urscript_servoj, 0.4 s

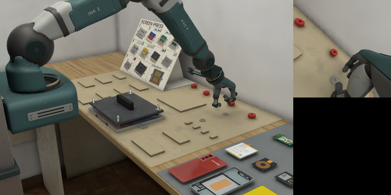R joints 2 61 82 -1 0, 736 -8 35, 2 0 -100, 100 -3 2, 18, tips 17 24 106, 17 70 108, 6 43 75. Torso joints 689. Base. Camera -160 -924 568, 48 80 -36, 85 -53 -3
servoj([0.0345, 1.0665, 1.4283, -0.0167, -0.0020])
rq_move(207)
set_thumb([0.017, 0.024, 0.106])
set_index([0.017, 0.070, 0.108])
set_middle([0.006, 0.043, 0.075])
set_torso([0.689])
set_base([0.000, 0.000, 0.0000])

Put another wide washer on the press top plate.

servoj([0.0352, 1.1205, 1.3758, -0.0189, -0.0029])
rq_move(206)
set_thumb([0.017, 0.023, 0.106])
set_base([0.000, 0.000, 0.0004])
